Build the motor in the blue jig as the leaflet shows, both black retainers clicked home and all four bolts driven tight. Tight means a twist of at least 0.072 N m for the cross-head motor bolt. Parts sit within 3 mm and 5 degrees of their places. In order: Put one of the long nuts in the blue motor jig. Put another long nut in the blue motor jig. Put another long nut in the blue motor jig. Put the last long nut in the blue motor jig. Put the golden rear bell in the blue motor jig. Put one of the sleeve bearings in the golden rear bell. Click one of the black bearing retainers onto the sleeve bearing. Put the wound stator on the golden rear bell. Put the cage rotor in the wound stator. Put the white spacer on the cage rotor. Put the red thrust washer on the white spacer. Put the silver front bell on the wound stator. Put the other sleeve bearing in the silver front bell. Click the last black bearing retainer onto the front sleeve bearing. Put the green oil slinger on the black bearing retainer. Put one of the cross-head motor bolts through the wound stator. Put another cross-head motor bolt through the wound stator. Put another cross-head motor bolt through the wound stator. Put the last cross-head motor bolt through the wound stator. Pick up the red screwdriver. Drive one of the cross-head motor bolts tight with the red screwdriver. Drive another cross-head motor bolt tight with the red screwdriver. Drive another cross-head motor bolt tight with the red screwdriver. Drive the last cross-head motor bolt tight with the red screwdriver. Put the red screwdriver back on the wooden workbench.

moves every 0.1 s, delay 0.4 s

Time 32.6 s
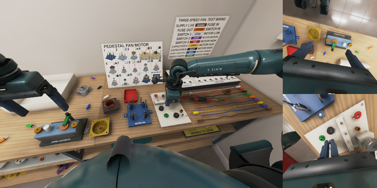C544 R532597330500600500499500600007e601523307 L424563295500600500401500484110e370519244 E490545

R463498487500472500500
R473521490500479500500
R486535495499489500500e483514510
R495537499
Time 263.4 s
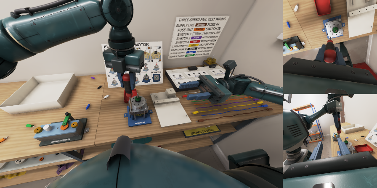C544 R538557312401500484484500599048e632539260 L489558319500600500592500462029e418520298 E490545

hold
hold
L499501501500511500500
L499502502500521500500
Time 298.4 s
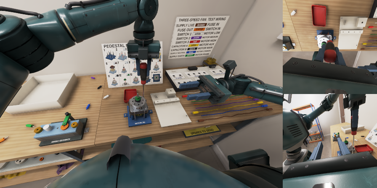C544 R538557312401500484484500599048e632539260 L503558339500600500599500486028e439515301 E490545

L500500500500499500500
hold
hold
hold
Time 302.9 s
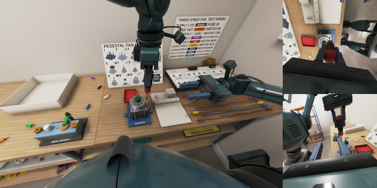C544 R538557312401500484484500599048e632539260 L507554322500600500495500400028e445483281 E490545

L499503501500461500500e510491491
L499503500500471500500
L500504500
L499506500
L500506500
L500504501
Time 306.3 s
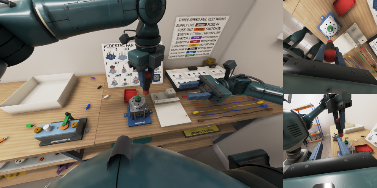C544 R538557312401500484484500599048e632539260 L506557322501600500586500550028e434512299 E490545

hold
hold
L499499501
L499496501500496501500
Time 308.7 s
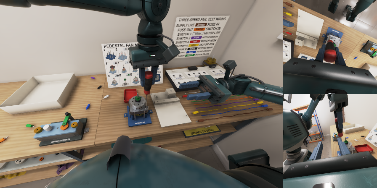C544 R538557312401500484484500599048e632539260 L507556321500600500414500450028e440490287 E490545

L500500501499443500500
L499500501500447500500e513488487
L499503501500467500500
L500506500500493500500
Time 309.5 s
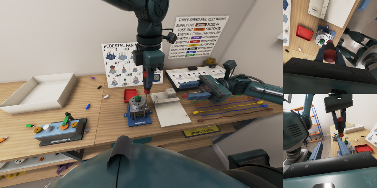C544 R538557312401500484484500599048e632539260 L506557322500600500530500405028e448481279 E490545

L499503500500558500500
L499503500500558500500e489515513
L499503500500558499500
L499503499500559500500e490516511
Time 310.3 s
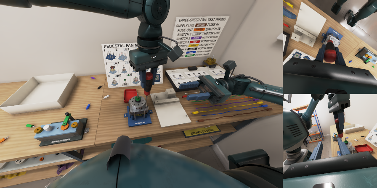C544 R538558312401500484484500599048e633539260 L507557321500600500404500473028e439492289 E490545

L498503501500558500500
L498503501501558500500e494514507
L498503501501558500500
L498503502500558500500e496515507
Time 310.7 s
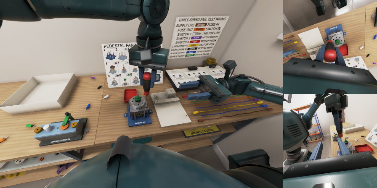C544 R538557312401500484484500599048e632539260 L506557321500600500416500555028e436499293 E490545

L498503503500558500500
L498503502501558500500e498513506
L499503502501559500500
L499503502501559501500e500512505
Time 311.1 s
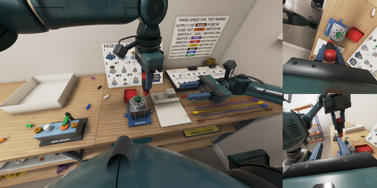C544 R538557312401500484484500599048e632539260 L506557321500600500487500599028e434504296 E490545

L499503503501558501500
L499503502501554501500e501511504
L499503502501534501500
L499503502501513501500
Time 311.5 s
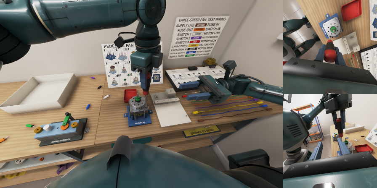C544 R538558312401500484484500599048e632539260 L506557322501600500567500575028e434510298 E490545

hold
L499503501
hold
L499500501
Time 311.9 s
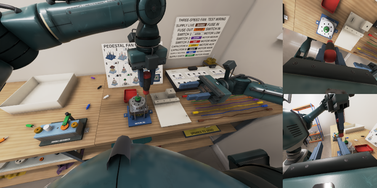C544 R538558312401500484484500599048e632539260 L506557322501600500595499532028e434513299 E490545

L499497501501496501500
L499495501500477501500e500490496
L499496500500456501500
L499498498500445500500
L500500498500443500500e499489495
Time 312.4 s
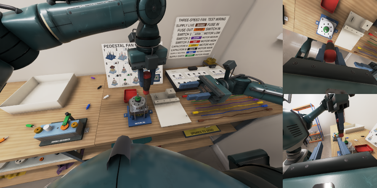C544 R538558312401500484484500599048e632539260 L506557322501600500594500533028e434513299 E490545

L500500499499443500500
L501500499499443500500e502487495
L501500498500443500500
L501499498500444500500
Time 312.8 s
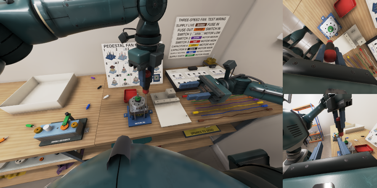C544 R538557312401500484484500599048e632539260 L505556322500600500554500584028e434507297 E490545

L501500499499444500500e504487493
L502500500499443500500
L502500500500443500500
L501499500500443500500e505484491
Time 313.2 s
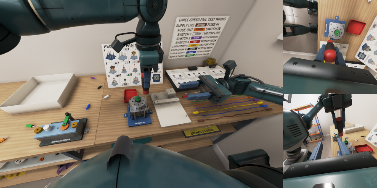C544 R538558312401500484484500599048e632539260 L505556321500600500473500596028e434503295 E490545

L501500500500443500500
L502500500500443500500
L502500500499443500500e508486490
L501499501499443500500
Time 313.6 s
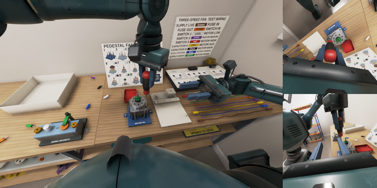C544 R538557312401500484484500599048e632539260 L506556321500600500409500542028e437496292 E490545

L501499502500443500500e509485489
L501500502500443500500
L500500501500444500500e511485487
L499500501500444500500
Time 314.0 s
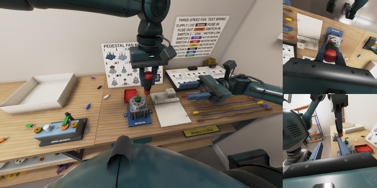C544 R538557312401500484484500599048e632539260 L507556321500600500409500459028e440490287 E490545

L499500501500443500500e514486486
L499501501499447500500
L500503501500467500500
L500505500500492500500
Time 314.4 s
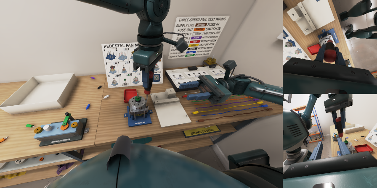C544 R538558312401500484484500599048e632539260 L507556322500600500471500404028e445484282 E490545

L500504500501522500500
L501503500501546500500e491510511
L500503500500556500500
L500503500500558500500e487514513
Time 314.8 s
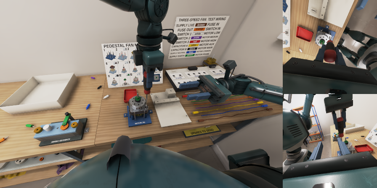C544 R538557312401500484484500599048e632539260 L506557322500600500531500405028e448481279 E490545

L500503499501558499500
L499503499501558499500e488515512
L499503500501558500500
L499503500501558500500e490516512
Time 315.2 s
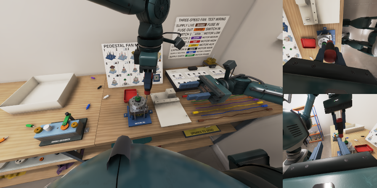C544 R538557312401500484484500599048e632539260 L507557322500600500467500405028e443486284 E490545

L499503500501559500500
L498503500500559500500e492516510
L498503501500558500500
L498503501501558500500e493515509
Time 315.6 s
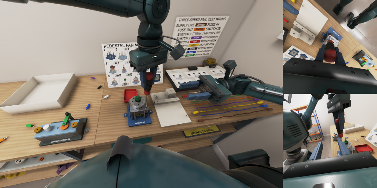C544 R538557312401500484484500599048e632539260 L507557321500600500407500462028e439492289 E490545

L498503501501558500500
L498503501501558500500e495514507
L498503502500558500500
L498503502500558500500e496515507
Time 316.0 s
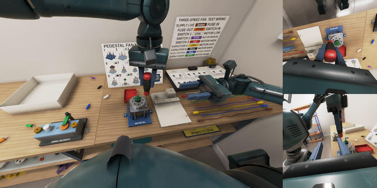C544 R538557312401500484484500599048e632539260 L506557321500600500411500546028e436498293 E490545

L498503502501558500500
L498503502501559500500e498513506
L499503502501559501500
L499503503501558501500e500512505
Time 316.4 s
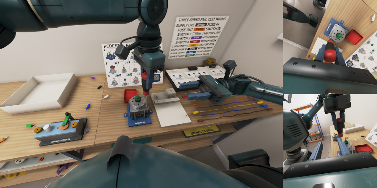C544 R538557312401500484484500599048e632539260 L506557321500600500476500597028e434504296 E490545

L499503503501558501500
L499503502501554500500e501510504
L499503502501534501500
L499503501501513501500
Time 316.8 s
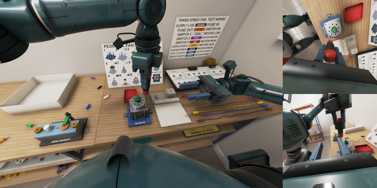C544 R538558312401500484484500599048e632539260 L506558322500600500558500581028e434510298 E490545

hold
hold
L499500501
L499497501501496501500
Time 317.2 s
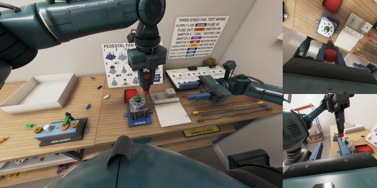C544 R538558312401500484484500599048e632539260 L506558322501600499594499533028e434512299 E490545

L499495501500476501500
L499496500500455501500e500489496
L499499498500446500500e500487495
L500500498500444500500
L500499499499443500500e501488495
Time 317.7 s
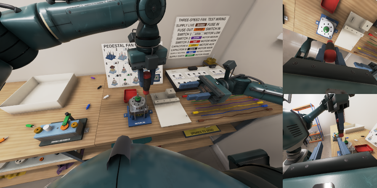C544 R538558312401500484484500599048e632539260 L506557322500600500592500539028e434511299 E490545

L501499499499443500500
L501500498500443500500
L501500498500444500500e502487493
L501500499499443500500
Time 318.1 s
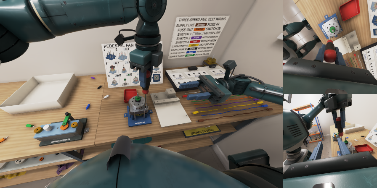C544 R538557312401500484484500599048e632539260 L505556321500600500535500594028e434506297 E490545

L502500499499443500500e505485493
L502500500500443500500
L501500500500443500500e505485491
L501500500499443500500
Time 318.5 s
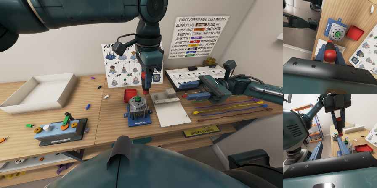C544 R538557312401500484484500599048e632539260 L506556321500600500453500588028e435501294 E490545

L502499501499444500500e507486491
L502500501500444500500
L501500501500443500500e508485489
L500500501500443500500
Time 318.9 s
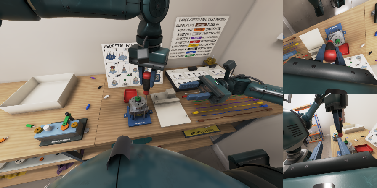C544 R538557312401500484484500599048e632539260 L506556321500600500402500521028e437495291 E490545

L500499501500443500500e510485488
L501499501500443500500
L500500501499443500500e513486487
L499501501499444500500
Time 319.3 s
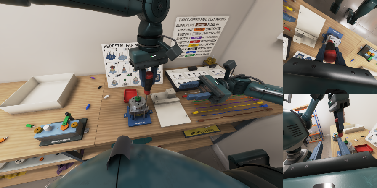C544 R538557312401500484484500599048e632539260 L507556322500600500420500441028e441488286 E490545

L499500501500448500500
L500503501500467500500
L500506500500492501500
L500505500501522500500e497504505
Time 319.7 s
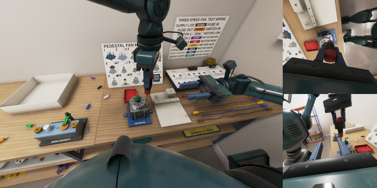C544 R538557312401500484484500599048e632539260 L507557322500600500492500400028e446482281 E490545

L500503500501545500500e491509510
L500503500501556500500
L500503500500558500500e487515514
L500503500501558500500
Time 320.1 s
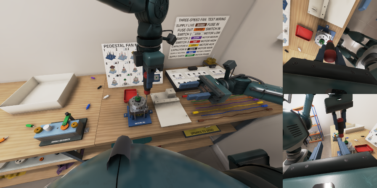C544 R538557312401500484484500599048e632539260 L507557322500600500526500403028e447482280 E490545

L499503499501558499500e488515513
L499503500501559499500
L499503500501559500500e490516511
L499503500501558500500
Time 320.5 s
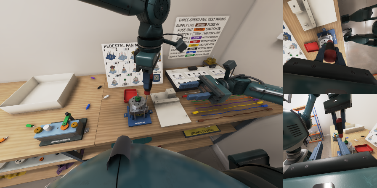C544 R538557312401500484484500599048e632539260 L507557322500600500448500414028e442487286 E490545

L498503500500558500500e492515510
L498503501500558500500
L498503501501558500500e493515509
L498503501501559500500
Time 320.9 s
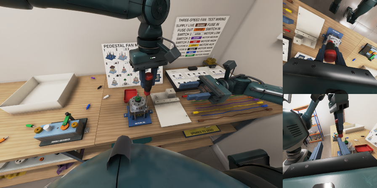C544 R538557312401500484484500599048e632539260 L507557321500600500401500483028e438494290 E490545

L498503501501559500500e495515507
L498503502500558500500
L498503502500558500500e496515507
L498503502501558500500
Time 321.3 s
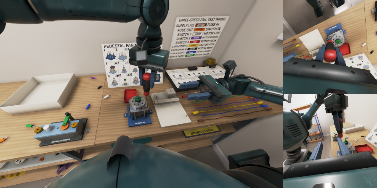C544 R538558312401500484484500599048e632539260 L506558321500600500423500563028e435500294 E490545

L498503502501558500500e498513506
L499503503501558501500
L499503503501558501500e500512505
L499503503501558501500
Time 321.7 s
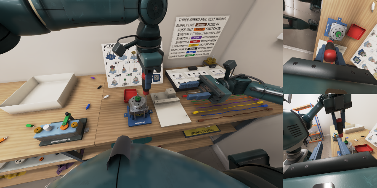C544 R538557312401500484484500599048e632539260 L506558321500600500498500600028e434506297 E490545

L499503502501554500500e500510504
L499503502501535501500
hold
L499503501501503501500
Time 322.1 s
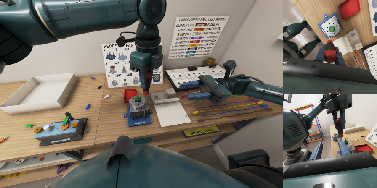C544 R538558312401500484484500599048e632539260 L506558322500600500574500567028e434511299 E490545

hold
hold
L499500502
L499497501501496501500
